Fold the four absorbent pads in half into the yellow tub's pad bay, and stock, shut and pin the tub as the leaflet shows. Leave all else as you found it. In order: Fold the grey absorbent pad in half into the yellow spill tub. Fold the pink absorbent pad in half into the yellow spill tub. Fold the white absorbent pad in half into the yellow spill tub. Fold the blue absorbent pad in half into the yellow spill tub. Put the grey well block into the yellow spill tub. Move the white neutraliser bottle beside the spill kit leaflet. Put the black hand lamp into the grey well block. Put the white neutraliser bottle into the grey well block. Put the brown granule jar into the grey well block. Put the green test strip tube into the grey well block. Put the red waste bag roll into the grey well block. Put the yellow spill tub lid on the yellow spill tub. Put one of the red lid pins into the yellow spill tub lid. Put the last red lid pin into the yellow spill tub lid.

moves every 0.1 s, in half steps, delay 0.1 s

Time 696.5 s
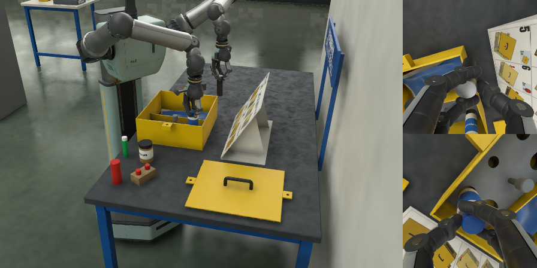C530 R494686632496600505445493583025t500482644i523494641m500525647r477513646e424591624 L526668694500600499583500445024t500517644i523506642m500475647r477508642e536584768

R498504502
hold
hold
hold
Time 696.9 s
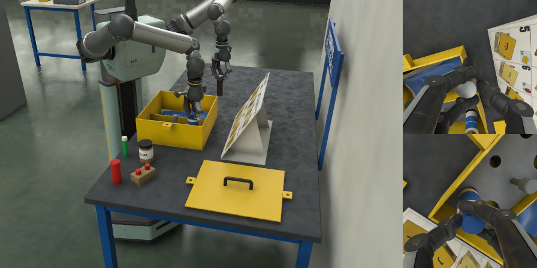C530 R494688632496600505445493583025t500482644i523494641m500525647r477513646e425592623 L526668694500600499583500445024t500517644i523506642m500475647r477508642e536584768

R496498499
R496500499e505498505
R496504499
R496504501
R496506501
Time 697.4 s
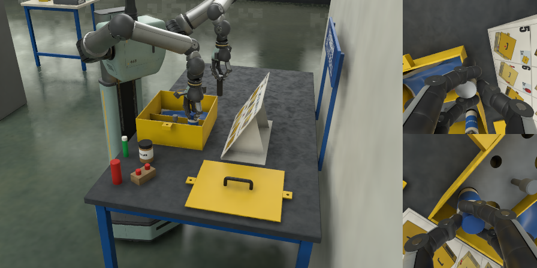C530 R494689632496600505445494583025t500482644i523494641m500525647r477513646e425591624 L526668694500600499583500445024t500517644i523506642m500475647r477508642e536584768

R496508499
R496508499
R496506501
R496504501
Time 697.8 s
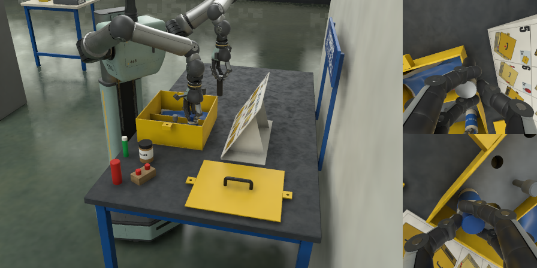C530 R494691632496600505445494583025t500482644i523494641m500525647r477513646e425592623 L526668694500600499583500445024t500517644i523506642m500475647r477508642e536584768

hold
R498500500
hold
hold
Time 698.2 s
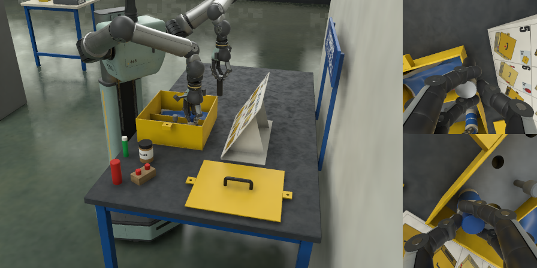C530 R494692631496600505445494583025t500482644i523494641m500525647r477513646e425593623 L525668694500600499583500445024t500517644i523506642m500475647r477508642e536584768

hold
R496500501
R496504501
R498508502
R498512502
R496516501
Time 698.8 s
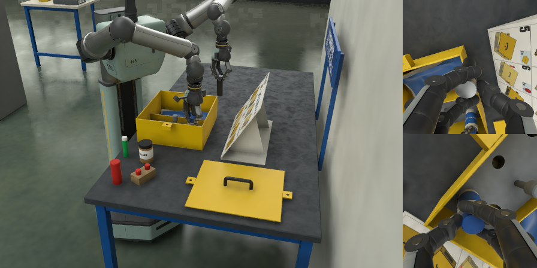C530 R494694632496600505445493583025t500482644i523494641m500525647r477513646e426594623 L525668694500600499583500445024t500517644i523506642m500475647r477508642e536584768

R496518499
R496516499
R498512502
R498510502
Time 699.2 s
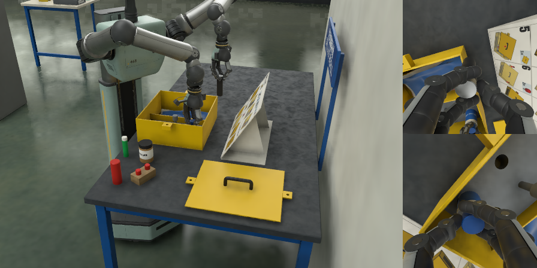C530 R494698632496600505445493583025t500482644i523494641m500525647r477513646e426596622 L526668694500600499583500445024t500517644i523506642m500475647r477508642e536584768

R498506502
R496502499
R496500499
hold
